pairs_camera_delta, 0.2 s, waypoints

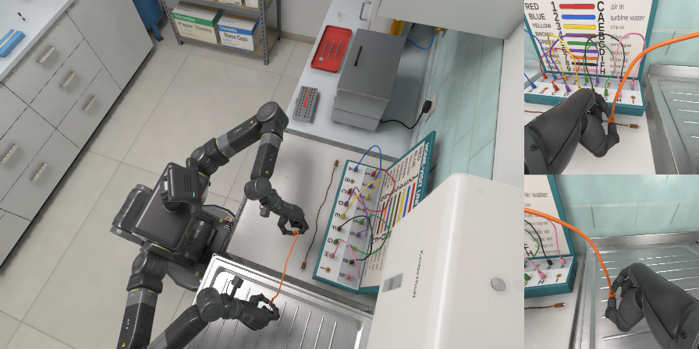R 31 412 1002, 50 -3 87, 69 61 -38, 2, tips 15 35 106, 18 58 109, 7 46 62, -10 44 56, -22 42 51. L 114 212 1093, 12 87 47, -99 11 5, 2, tips 17 -34 106, 19 -58 108, 6 -45 62, -10 -43 56, -22 -42 51. Base. Camera 1222, -7 -43 -90

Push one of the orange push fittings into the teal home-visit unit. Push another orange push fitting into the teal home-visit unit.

R: position x=+0 y=+2 z=+0 rotation rx=+0.2 ry=+0.0 rz=+0.0 grip=-2 thumb thumb_x=+2 thumb_y=+11 thumb_z=-7 index index_x=+2 index_y=-12 index_z=-8 middle middle_x=+0 middle_y=+0 middle_z=+0 ring ring_x=+0 ring_y=+0 ring_z=+0 little little_x=+0 little_y=+0 little_z=+0 | L: position x=-1 y=+2 z=-1 rotation rx=+0.1 ry=+0.0 rz=+0.0 grip=-2 thumb thumb_x=+1 thumb_y=-11 thumb_z=-6 index index_x=+2 index_y=+11 index_z=-7 middle middle_x=+0 middle_y=+0 middle_z=+0 ring ring_x=+0 ring_y=+0 ring_z=+0 little little_x=+0 little_y=+0 little_z=+0 | base forward=+0 left=+0 turn_left=+0.0
